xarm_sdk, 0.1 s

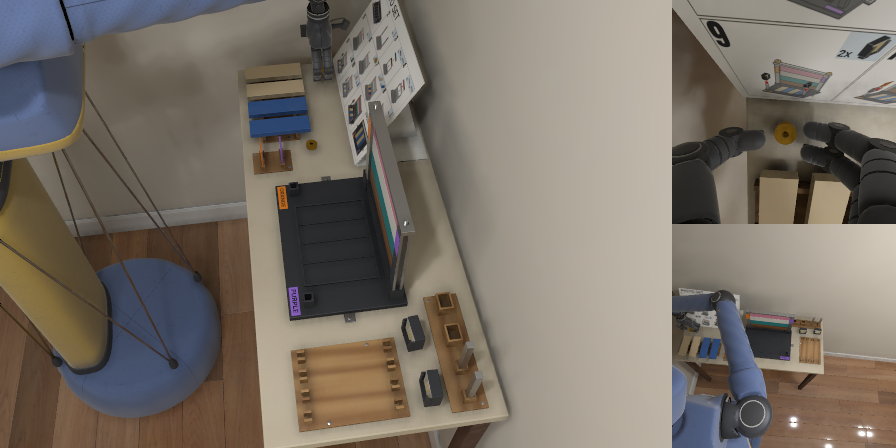R 727 301 881, 1 0 -100, -8 -100 0, 42, tips 0 -33 159, 15 31 160, -15 31 160. Base. Camera 455 -1075 2066, 13 57 -81, 97 -22 0
arm.set_servo_cartesian([726.7, 300.9, 880.5, -179.9, -0.4, -4.4])
arm.set_gripper_position(233)
arm.move_thumb(0.0, -33.1, 158.6)
arm.move_index(15.2, 31.1, 160.0)
arm.move_middle(-15.2, 31.2, 160.2)
base.move(0.0, 0.0, 0.0)

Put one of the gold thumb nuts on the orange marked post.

arm.set_servo_cartesian([727.6, 300.0, 868.2, -179.8, -0.4, -4.4])
arm.set_gripper_position(188)
arm.move_thumb(0.0, -27.1, 158.6)
arm.move_index(15.2, 26.1, 160.0)
arm.move_middle(-15.2, 26.2, 160.2)
